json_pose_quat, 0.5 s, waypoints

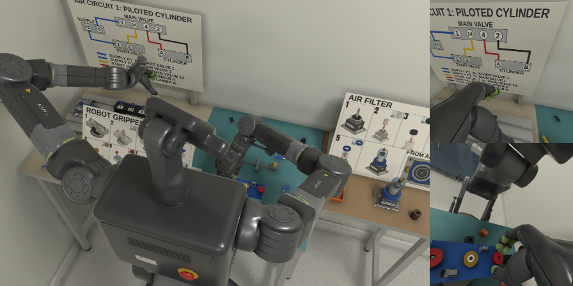R 343 -38 84, 0 1 -100, -89 46 0, 29, tips 15 25 124, 24 69 126, 6 69 125, -10 40 66, -21 39 60. L 532 304 270, 29 -51 -81, -86 -50 0, 96, tips 15 12 123, 21 -106 124, 4 -106 125, -13 -107 122, -28 -104 102. Base. Camera -355 -198 1159, 61 19 -77, 30 -95 0
{"right": {"position": [0.343, -0.038, 0.084], "rotation": [0.003, -0.522, 0.853, 0.003], "gripper": 0.029, "thumb": [0.015, 0.025, 0.124], "index": [0.024, 0.069, 0.126], "middle": [0.006, 0.069, 0.125], "ring": [-0.010, 0.040, 0.066], "little": [-0.021, 0.039, 0.060]}, "left": {"position": [0.532, 0.304, 0.270], "rotation": [0.155, 0.825, -0.474, 0.267], "gripper": 0.096, "thumb": [0.015, 0.012, 0.123], "index": [0.021, -0.106, 0.124], "middle": [0.004, -0.106, 0.125], "ring": [-0.013, -0.107, 0.122], "little": [-0.028, -0.104, 0.102]}, "base": [0.000, 0.000, 0.000]}

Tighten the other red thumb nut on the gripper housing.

{"right": {"position": [0.342, -0.039, 0.083], "rotation": [-0.001, -0.524, 0.852, 0.000], "gripper": 0.019, "thumb": [0.015, 0.027, 0.124], "index": [0.024, 0.062, 0.126], "middle": [0.006, 0.059, 0.125]}, "left": {"position": [0.532, 0.303, 0.271], "rotation": [0.154, 0.825, -0.475, 0.267]}}
